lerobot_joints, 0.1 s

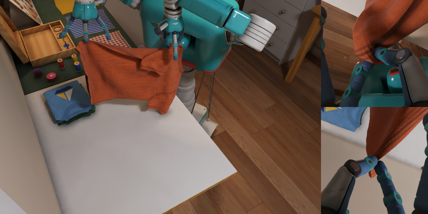R joints 125 37 -75 52 105 -111 2, 534 -136 421, 18 -4 -98, 74 67 10, 0, tips 0 -4 125, 75 0 122, 0 8 128, -81 0 120. L joints 119 49 -64 102 -54 103 38, 337 92 353, 0 0 -100, 66 -75 0, 2, tips 0 8 123, 75 0 122, 0 -7 123, -76 0 122. Torso joints 369. Base. Camera 1077 497 982, -55 -34 -76, -53 85 0
{"right_j1.pos": 124.5, "right_j2.pos": 37.0, "right_j3.pos": -74.8, "right_j4.pos": 51.5, "right_j5.pos": 104.7, "right_j6.pos": -110.6, "right_j7.pos": 2.5, "right_grip.pos": 0, "right_thumb_x.pos": 0.0, "right_thumb_y.pos": -4.1, "right_thumb_z.pos": 124.6, "right_index_x.pos": 75.5, "right_index_y.pos": 0.0, "right_index_z.pos": 121.6, "right_middle_x.pos": 0.0, "right_middle_y.pos": 8.1, "right_middle_z.pos": 127.6, "right_ring_x.pos": -80.8, "right_ring_y.pos": 0.0, "right_ring_z.pos": 120.1, "left_j1.pos": 119.4, "left_j2.pos": 49.1, "left_j3.pos": -64.1, "left_j4.pos": 102.4, "left_j5.pos": -54.0, "left_j6.pos": 103.4, "left_j7.pos": 38.2, "left_grip.pos": 2, "left_thumb_x.pos": 0.0, "left_thumb_y.pos": 8.3, "left_thumb_z.pos": 123.1, "left_index_x.pos": 75.2, "left_index_y.pos": 0.0, "left_index_z.pos": 121.9, "left_middle_x.pos": 0.0, "left_middle_y.pos": -7.4, "left_middle_z.pos": 122.9, "left_ring_x.pos": -75.7, "left_ring_y.pos": 0.0, "left_ring_z.pos": 121.8, "t1.pos": 368.9, "forward.pos": 0.0, "left.pos": 0.0, "turn_left.pos": 0.0}

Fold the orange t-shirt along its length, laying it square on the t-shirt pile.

{"right_j1.pos": 127.9, "right_j2.pos": 40.8, "right_j3.pos": -80.7, "right_j4.pos": 58.9, "right_j5.pos": 112.9, "right_j6.pos": -109.1, "right_j7.pos": 15.0, "right_grip.pos": 0, "right_thumb_x.pos": 0.0, "right_thumb_y.pos": 6.8, "right_thumb_z.pos": 118.5, "right_index_x.pos": 75.6, "right_index_y.pos": 0.0, "right_index_z.pos": 121.8, "right_middle_x.pos": 0.0, "right_middle_y.pos": -12.4, "right_middle_z.pos": 116.7, "right_ring_x.pos": -85.0, "right_ring_y.pos": 0.0, "right_ring_z.pos": 117.7, "left_j1.pos": 119.7, "left_j2.pos": 52.9, "left_j3.pos": -66.3, "left_j4.pos": 102.5, "left_j5.pos": -53.5, "left_j6.pos": 103.4, "left_j7.pos": 25.6, "left_grip.pos": 0, "left_thumb_x.pos": 0.0, "left_thumb_y.pos": 0.5, "left_thumb_z.pos": 119.0, "left_index_x.pos": 76.1, "left_index_y.pos": 0.0, "left_index_z.pos": 122.0, "left_middle_x.pos": 0.0, "left_middle_y.pos": 3.3, "left_middle_z.pos": 116.2, "left_ring_x.pos": -75.4, "left_ring_y.pos": 0.0, "left_ring_z.pos": 122.0, "t1.pos": 369.5, "forward.pos": -0.2, "left.pos": 0.0, "turn_left.pos": 0.0}
